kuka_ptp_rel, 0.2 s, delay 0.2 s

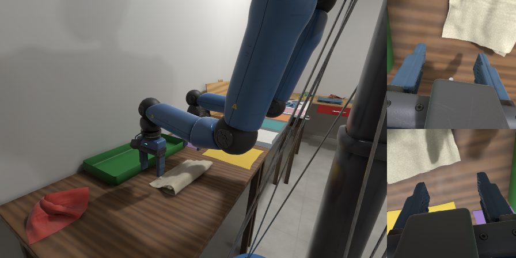R joints -14 7 89 0 -96 -76, 467 -118 78, 0 0 -100, 100 0 0, 67. L joints -9 5 91 0 -96 -80, 465 152 77, 1 0 -100, -100 0 -1, 67. Torso joints 777. Base. Camera -2 626 456, 50 -80 -32, -84 -54 4

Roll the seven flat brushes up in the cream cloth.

R: PTP_REL {A1 0.76, A2 -3.39, A3 3.01, A4 0.06, A5 0.42, A6 -0.75}
R: GRIP(81.2)
L: PTP_REL {A1 1.20, A2 -3.06, A3 2.57, A4 0.07, A5 0.53, A6 -1.21}
L: GRIP(81.1)
